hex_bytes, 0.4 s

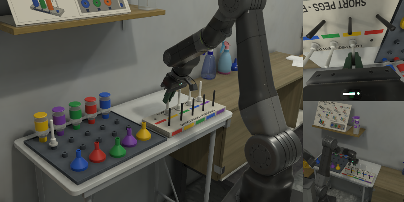R 77 549 1317, -29 91 30, -71 0 -70, 9. Base. Camera 641, 1 39 92, 100 -2 0

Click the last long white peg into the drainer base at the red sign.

7E58017C6800800800BF9800800800
